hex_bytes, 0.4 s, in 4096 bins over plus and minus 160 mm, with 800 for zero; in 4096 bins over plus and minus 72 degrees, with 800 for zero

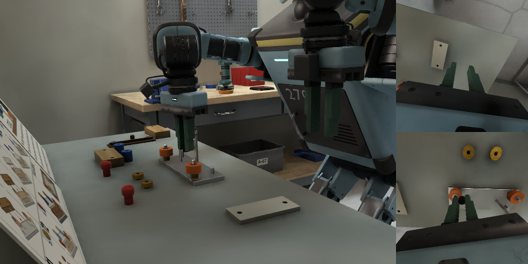R -37 203 804, 0 100 0, -66 0 75, 15. L 189 122 562, 0 100 0, 45 0 -89, 27. Base. Camera 290, -1 21 98, 100 5 0

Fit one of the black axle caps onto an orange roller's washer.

7DA7268177F680B800FFF800800800800800800C15800800800
